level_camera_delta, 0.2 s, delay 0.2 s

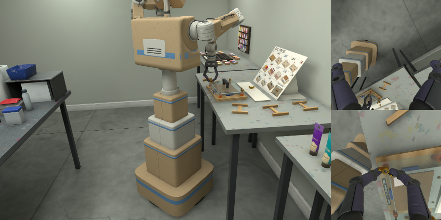R 305 523 1716, 0 100 0, 99 0 -15, 16, tips 0 -16 146, 0 16 146. L -46 282 2170, 0 100 0, 54 0 84, 126, tips 0 101 127, 0 -103 129. Base. Camera 1412, -2 40 92, 100 6 0

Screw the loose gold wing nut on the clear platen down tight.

R500500500500541500485t500509497i500488496 L500500500t500501499i500500500 B500500500
